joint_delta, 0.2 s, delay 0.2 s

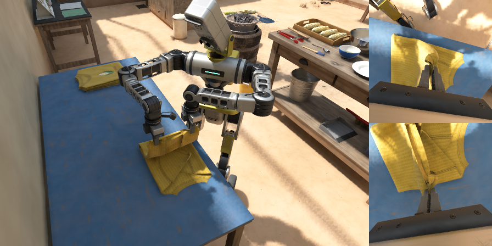R joints 92 32 -87 86 -88 94 -83, 496 -140 981, 0 0 -100, 67 74 0, 4. L joints 97 13 -92 103 -83 89 -133, 364 -19 980, 0 0 -100, 68 74 0, 8. Torso joints 404. Base. Camera 1213 278 1795, -71 -28 -65, -36 93 0

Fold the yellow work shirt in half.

R472456485445477468487496 L479528465496471468466498 T501
